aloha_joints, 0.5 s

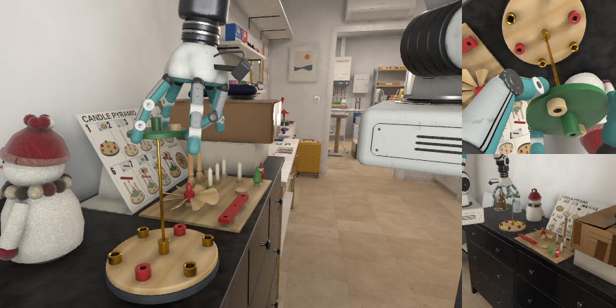R joints -36 9 125 -3 38 15, 423 260 1212, 13 5 -99, 91 39 14, 103, tips 0 3 140, 103 -33 136, 54 69 147, -54 69 147, -103 -33 136. Torso joints 899. Base. Camera 113 638 1291, 50 -84 -22, -86 -52 0
[-0.636, 0.153, 2.187, -0.050, 0.665, 0.265, 0.65, 0.000, 0.003, 0.140, 0.103, -0.033, 0.136, 0.054, 0.069, 0.147, -0.054, 0.069, 0.147, -0.103, -0.033, 0.136, 0.899, 0.000, 0.000, 0.000]

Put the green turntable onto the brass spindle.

[-0.637, 0.163, 2.208, -0.066, 0.614, 0.280, 0.55, 0.000, 0.005, 0.139, 0.102, -0.033, 0.137, 0.044, 0.065, 0.150, -0.044, 0.065, 0.150, -0.103, -0.033, 0.136, 0.899, 0.000, 0.000, 0.000]
